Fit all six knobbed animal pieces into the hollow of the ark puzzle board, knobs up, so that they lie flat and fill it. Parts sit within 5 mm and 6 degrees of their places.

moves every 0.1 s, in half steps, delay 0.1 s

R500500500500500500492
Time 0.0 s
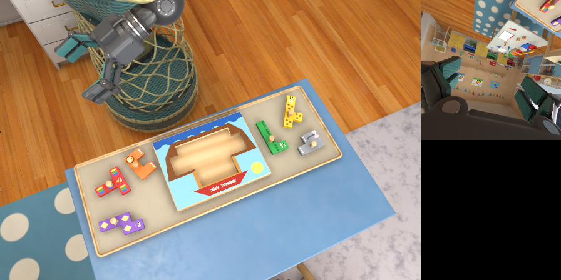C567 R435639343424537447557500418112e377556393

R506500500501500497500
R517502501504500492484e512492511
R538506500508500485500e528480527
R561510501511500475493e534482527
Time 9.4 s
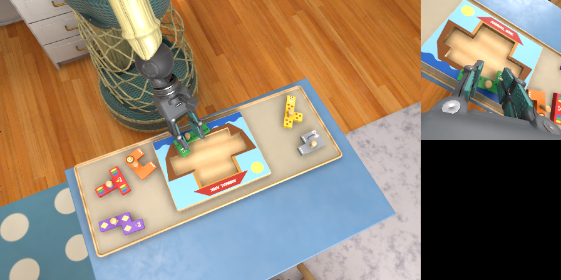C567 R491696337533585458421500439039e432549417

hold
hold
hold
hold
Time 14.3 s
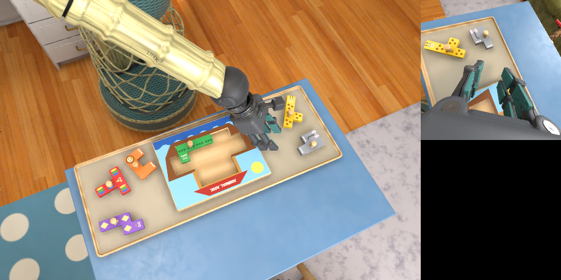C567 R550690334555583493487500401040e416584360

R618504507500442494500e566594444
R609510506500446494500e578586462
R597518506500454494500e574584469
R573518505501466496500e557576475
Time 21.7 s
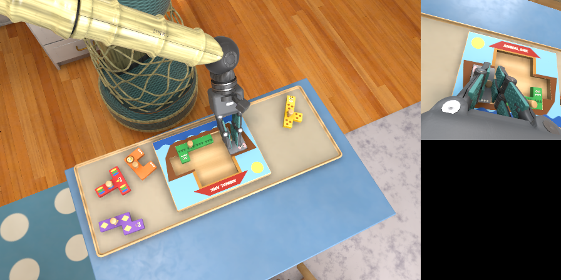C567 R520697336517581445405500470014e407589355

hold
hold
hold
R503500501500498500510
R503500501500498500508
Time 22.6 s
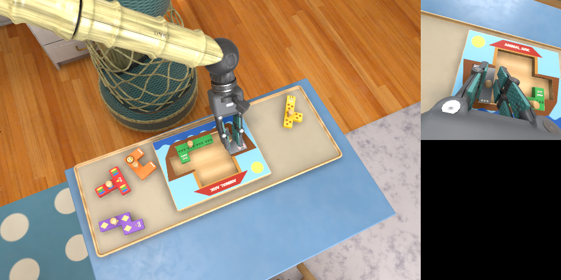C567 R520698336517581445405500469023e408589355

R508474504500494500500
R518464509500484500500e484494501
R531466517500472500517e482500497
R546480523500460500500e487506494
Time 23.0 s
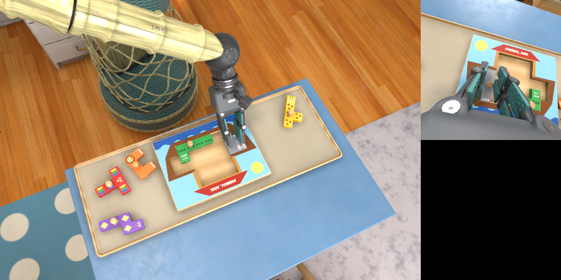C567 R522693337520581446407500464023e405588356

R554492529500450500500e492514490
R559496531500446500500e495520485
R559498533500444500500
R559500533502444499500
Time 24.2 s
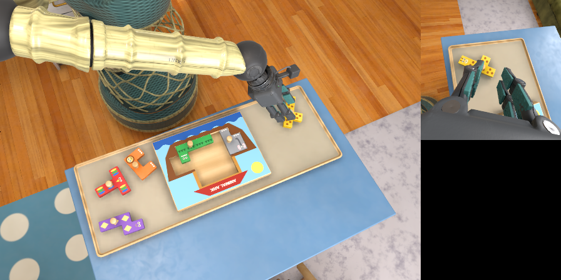C567 R559691357557582500502499400040e413612342

R534516520501466497500e525558479
R518512511501482497500e513536487
R506506504500492500500
R501502502500498500500
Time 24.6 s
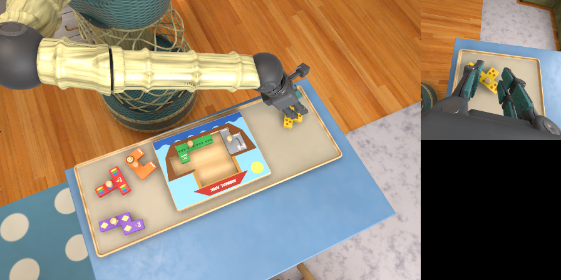C567 R565694361556582512522499402040e417619339

R501502502
hold
hold
R503504501
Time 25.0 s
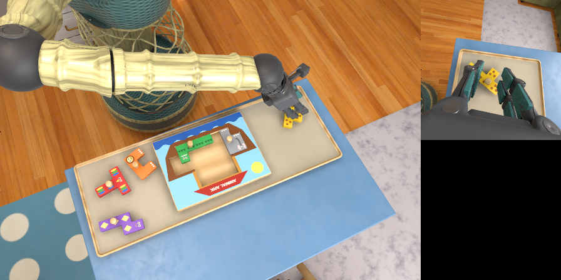C567 R565694361556582512523499403040e417620339

R505510503
R509520503
R509524503
R507522502
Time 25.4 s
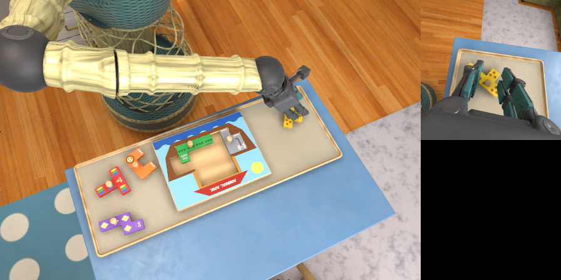C567 R567698361556582512523499403040e419621339

R503516501
hold
R501504502
R501500502500500500460
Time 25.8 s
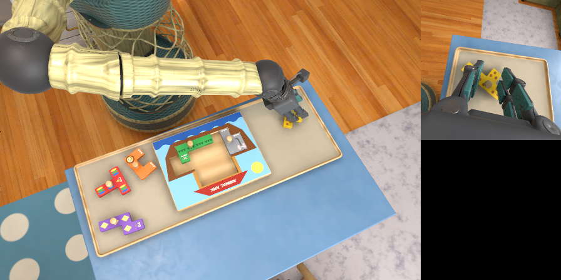C567 R567700361556582512523499403040e420621339

hold
hold
R500500500
hold
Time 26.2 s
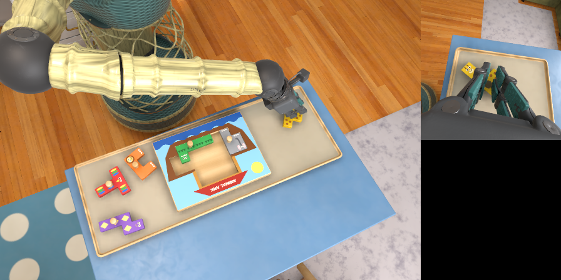C567 R567700361556582512523499403015e420621339

hold
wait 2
R497486499500502500500
R495468497500508500500e489482506
R485448492500520500500e480454515
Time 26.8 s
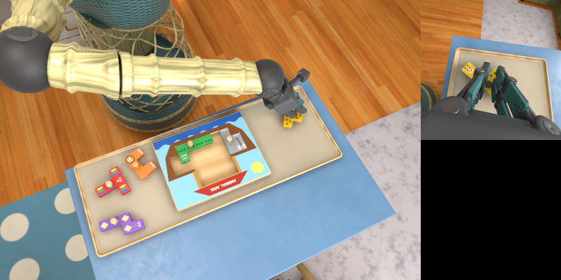C567 R567698361556582512521500402015e420621339

R475442487498534501500e475426527
R465452482498548501500e475408540
R460472480501556502500
R459488478501558502500
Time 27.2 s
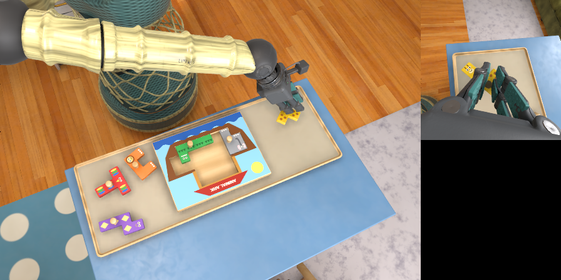C567 R561688358557582495492500400015e415607345

R456496477501558502500e502422552
R456498477498560501500e507436546
R456500477499560503500
R456500477501560502500
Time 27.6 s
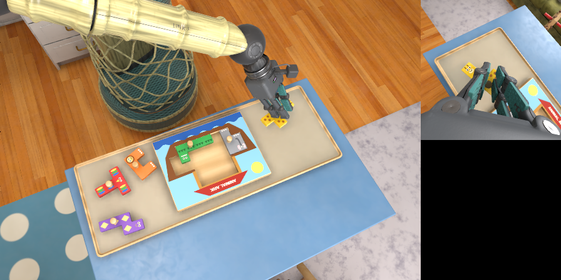C567 R551687352550582472451500413015e414591355

R455500479501560502500e521460537
R454500477499560503500e523468532
R454502477499560503500e527472531
R457500478499560503500e529476530
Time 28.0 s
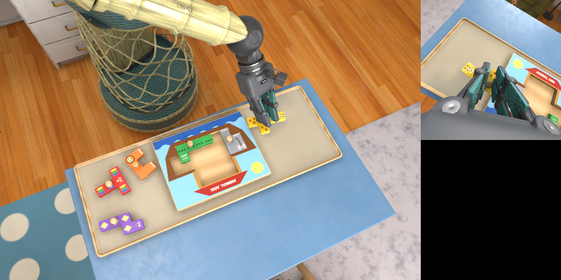C567 R541687347533582454418501443015e418582363

R456500481499560503500
R455500479501560502500
R455500479500560500500e528488522
R455500479500560500500e528494516
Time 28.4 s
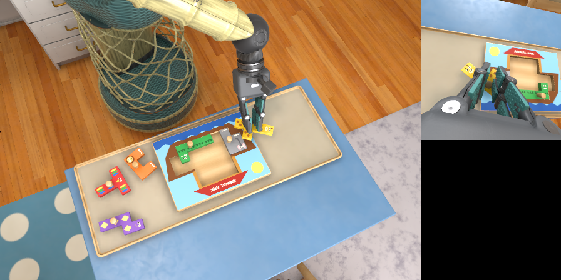C567 R532687342510582444401501484015e423577369

R455502479499558503500e530496513
R456500481501558502500e529498511
R456500481501560502500e526502508
R456500481501560502500e523506505
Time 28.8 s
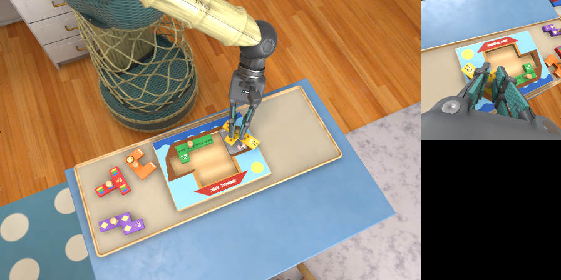C567 R522687338486582445404501527015e428576372

R458504482501558502500e520508502
R463506485501548502500e518508498
R473512490501536502500e515510495
R485522494501522502500e515514493
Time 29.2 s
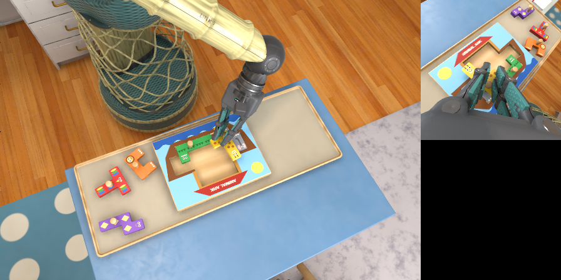C567 R513688334466582455421501562015e432577372

R493528498e514514491
R498524501500502500500
R501516502
hold
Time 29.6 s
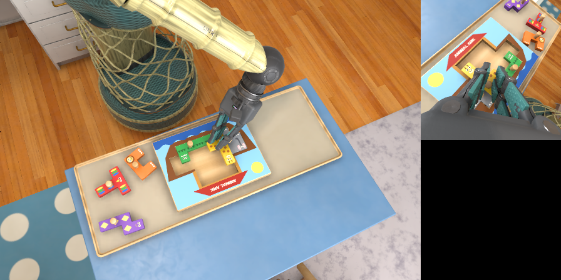C567 R512693333462582458426500567015e434579371

R500502500
hold
hold
hold
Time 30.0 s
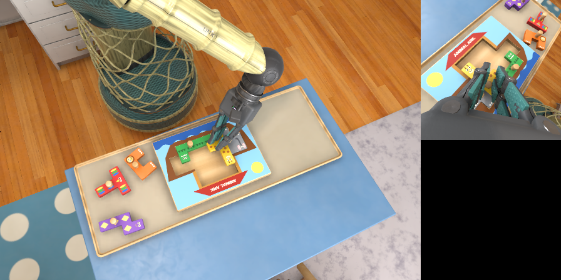C567 R512694333462582458426500567015e435580371

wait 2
R498502501
R498504501
R498506501
R500506500
R500506500
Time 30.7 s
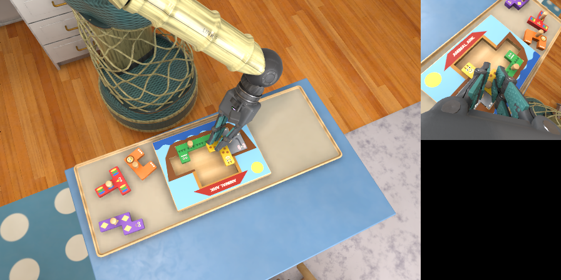C567 R512695333462582458426500567015e435580370

R501506502
R499510503
R499512503
R501510504
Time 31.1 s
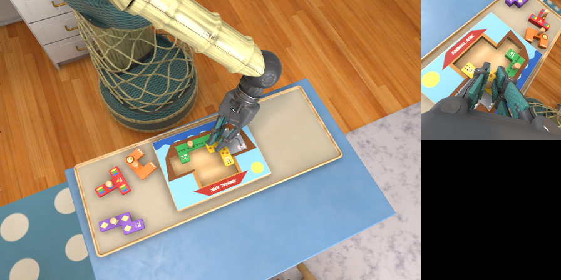C567 R511697334462582458426500567015e436580370

R501508504
hold
hold
hold
R498500501500500500510
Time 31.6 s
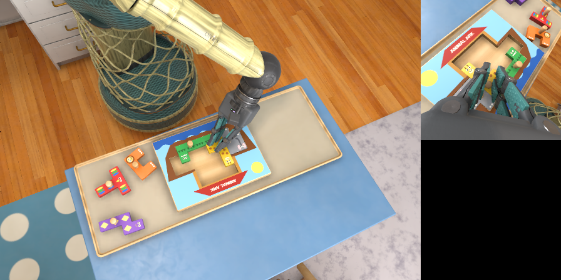C567 R512698334462582458426501567015e437581370

R498500501500500500508
hold
hold
R501494502e495502497
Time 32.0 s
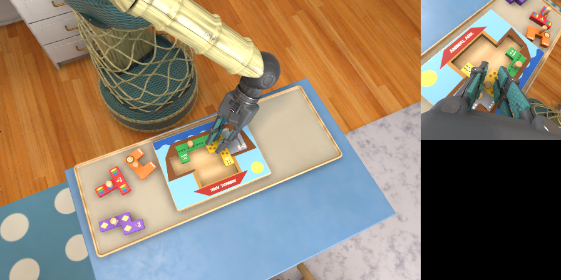C567 R511698334462582458426501567023e436581370

R501486502e491498499
R489474497500496500500e477488501
R472464492500490500500e454478502
R448466488500484500517e430474498
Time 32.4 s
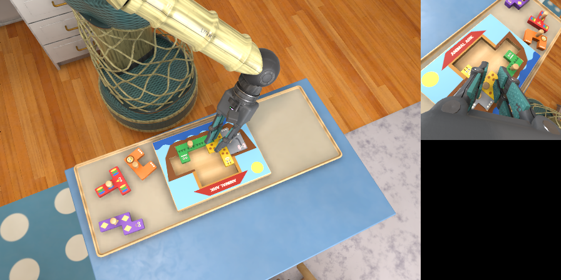C567 R510695333463582457424501566023e434580370

R424480481502476499500e406476491
R408492476503470501500e388482487
R403498475503470501500e380490487
R401500476502470499500e374496489
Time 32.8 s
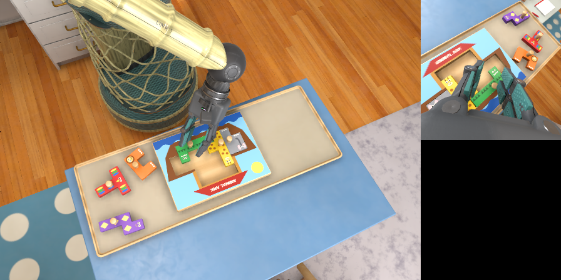C567 R492691329472583451413500550040e414575369

R401500476502470499500e368502491
R401502474503470501500e365512492
R401506474503470501500e360522496
R408510478502472499500e367528498
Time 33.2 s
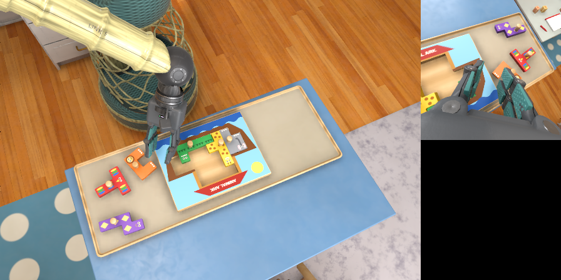C567 R468692322486584447403499525040e377577366

R422514482500476500500e386532500
R445516487500482500500
R470512493501490502500
R489506499
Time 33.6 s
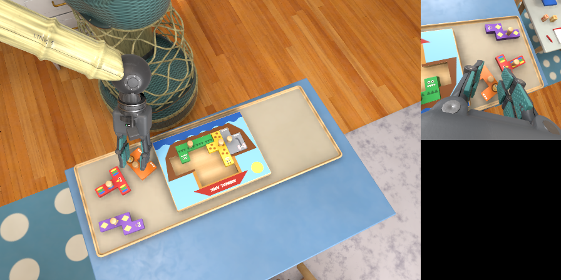C567 R456694319494584446401500512040e360582366

hold
R500500500500500500500
hold
hold
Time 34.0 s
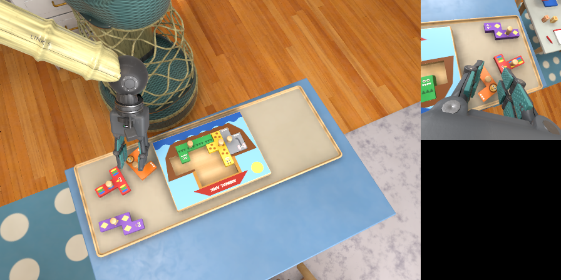C567 R455695319494584446401500511040e358583367

R501502497
R502508493
R499518490497500499500
R498522488
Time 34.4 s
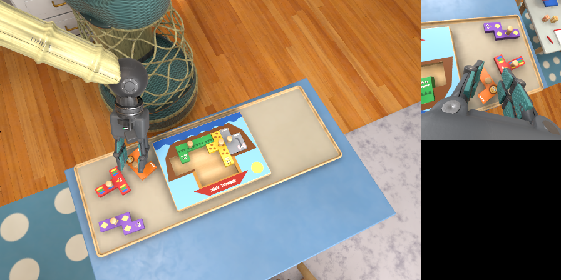C567 R455697317494584446401500511040e359584365

R499520492
R501514496
hold
hold
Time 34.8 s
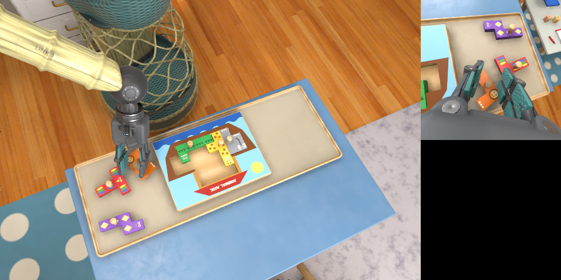C567 R455700316494584446401500511040e360585364

R501500502500500500460
R501500502
hold
hold
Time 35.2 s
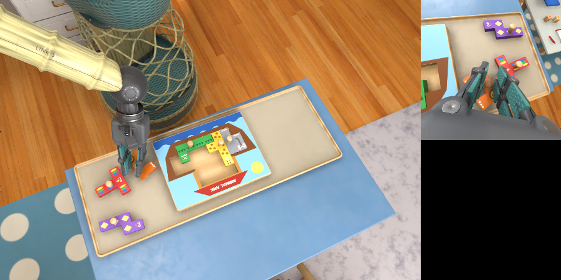C567 R455700316494584446401500511014e360585364

hold
hold
R503484501500496500500
R509468501500492500500e482496508
R523450501500480500500e475496513
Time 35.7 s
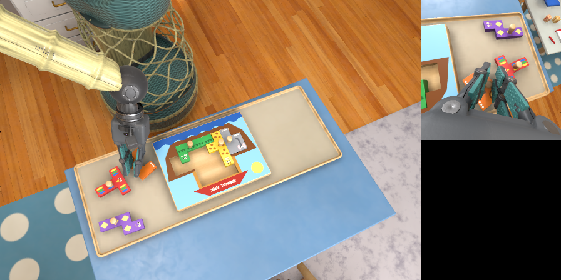C567 R455699316495584445400500510014e359585365

R538442500500466500500e472496516
R551454502500454500500e473504507
R560474503500448500500e479516494
R564490502500444500500
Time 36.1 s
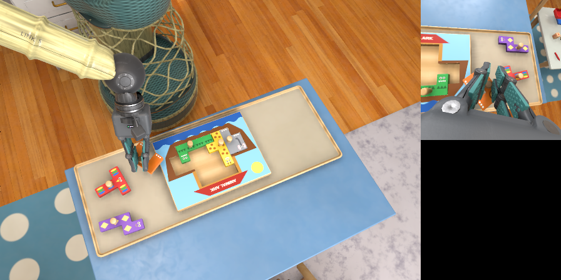C567 R462689317507584446401500487014e354584367

R564498502501442497500
R562500503501442497500
R563502505499442498500e493536473
R562508503499444498500e498540469
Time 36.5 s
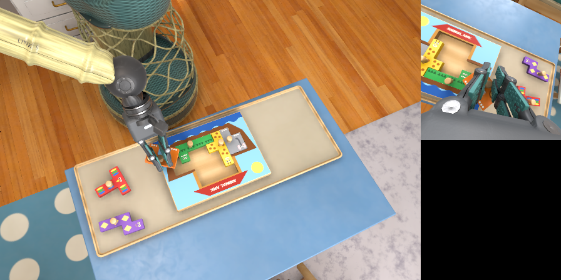C567 R478687317531584455418499442014e352591362

R560514503501444497500e504542467
R554524503501450497500e510544465
R544530504500458500500e512542466
R528526503500474500500
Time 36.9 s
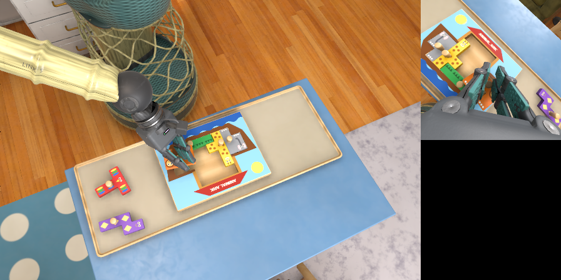C567 R489690317544584469443500418014e354597357

R513518502499488498500
hold
R501502502500498500500
hold
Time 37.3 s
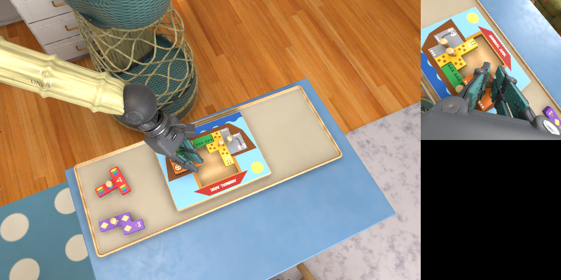C567 R492695318548584474453499412014e355601354

hold
hold
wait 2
R502500499
R502498499499500498500
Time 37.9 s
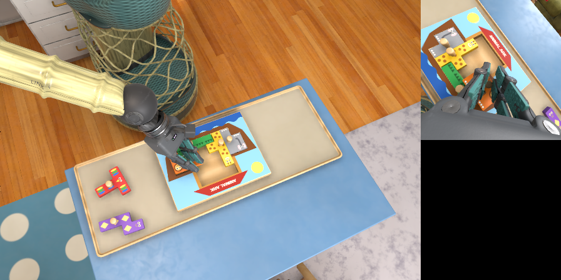C567 R492695318548584475454499411014e356601353

R502500499
R500504500
R500506500
R501508502
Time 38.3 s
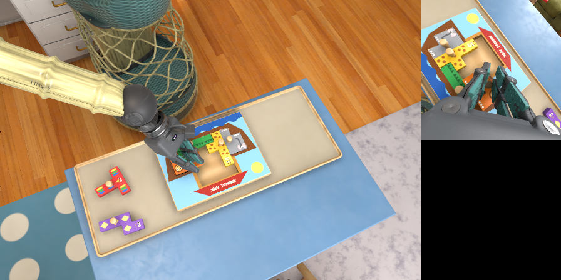C567 R493695317549584474454500411014e356601353

R499510503
R499510503
R501510502
R501508502
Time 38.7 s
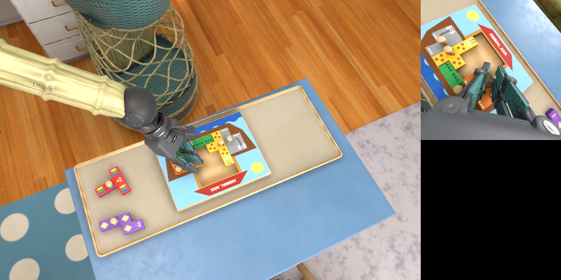C567 R492697317549583474454499411014e356602353

R501504502
hold
R501500502
hold
R501500502500500500510
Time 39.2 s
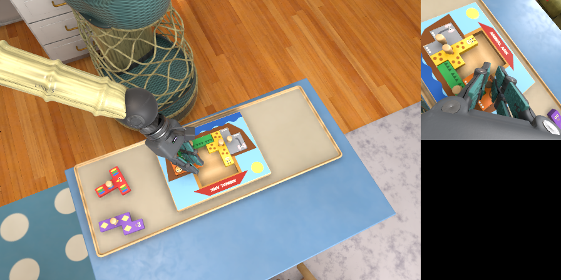C567 R493698318549584474454499411014e357602353

R501500502500500500509
hold
hold
R500498500
R500490500
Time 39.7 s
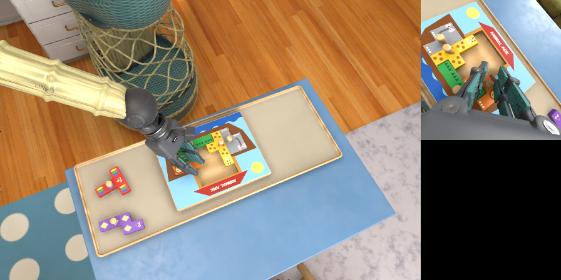C567 R493699318549584474454499411023e357602353

R496478499
R478466497500496500500e460514507
R455462492500494500517e432532510
R424472481500490500500e399556514
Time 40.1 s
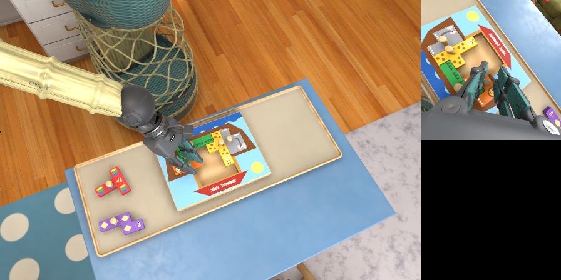C567 R489693317549584475456499410023e348604355

R401486476500486500500e379584517
R393496475500484500500e374604521
R393500476500484500500e384618524
R411502481500486500500
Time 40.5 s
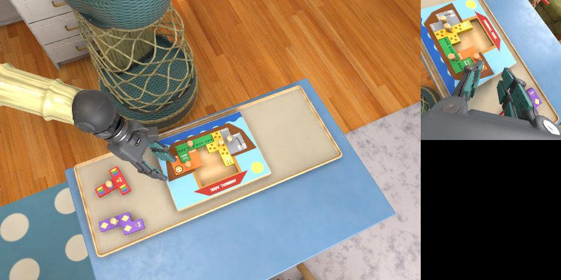C567 R468690312552583480465499406040e322626359

R432504485500490500500
R443506487501492502500
R446506489501492502500e459610509
R444506489501492502500e461634511
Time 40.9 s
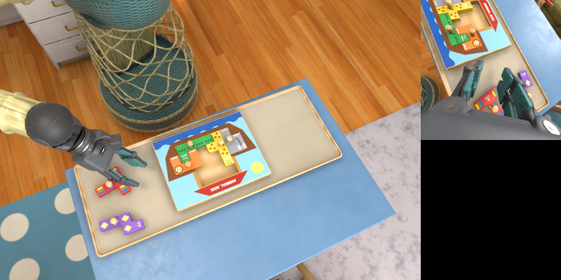C567 R453691308554583484473499404040e309650362

R439514487501492502500e472642516
R445516487500492500500e478622518
R463512491e486570515
R480508498499498503500e492526509
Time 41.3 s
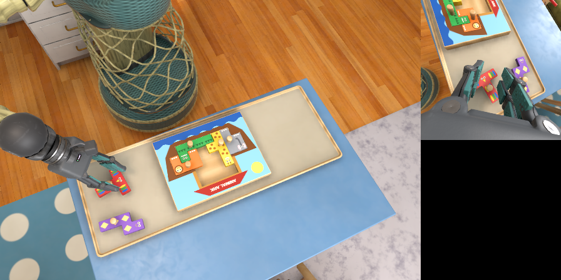C567 R441693306555582487478500402040e304672365

R496504501
hold
hold
hold
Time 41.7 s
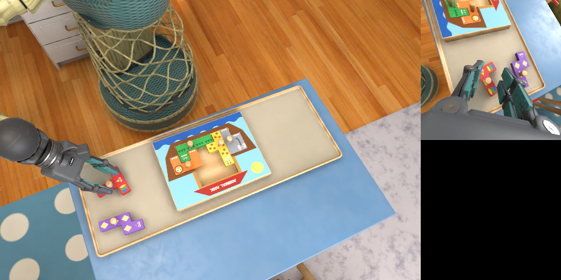C567 R438694305555583488479499402040e304674366

hold
R502504499
R503512497
R504522494e498488501
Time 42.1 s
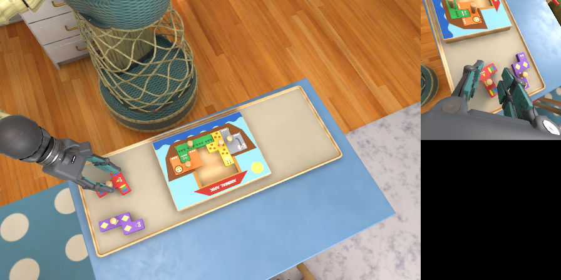C567 R439694306554583487479499402040e304674366

R504528494501500502500e499478498
R506522500e501484497
R505514503e498498501
hold
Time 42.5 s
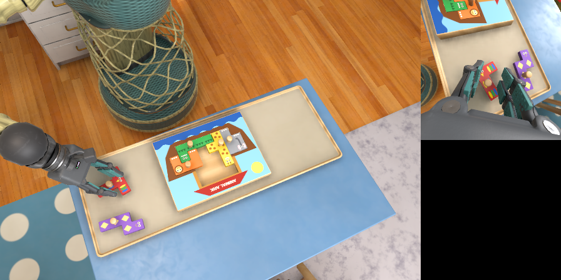C567 R440699304554583488479499402040e304671366

hold
hold
R500500500500500500460
hold
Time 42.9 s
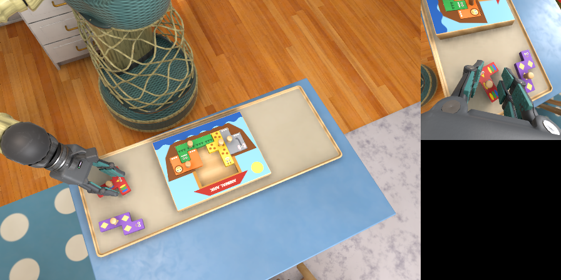C567 R441700305554583488479499402040e304671366

hold
hold
hold
hold
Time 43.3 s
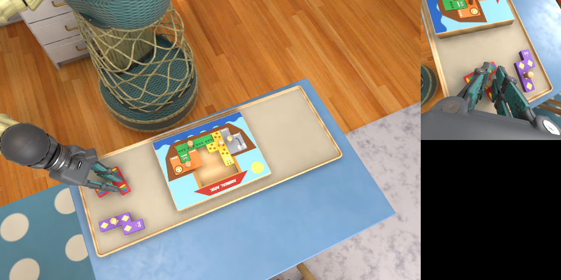C567 R440700304554583488479499402015e304671366

hold
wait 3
R503498503
hold
R501498502
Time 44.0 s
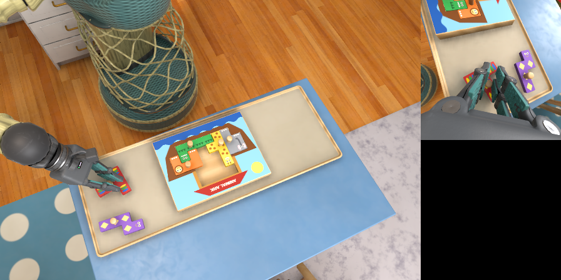C567 R441700305554583488479499402014e304671366

hold
hold
R505484503500502500500
R511466503500508500500
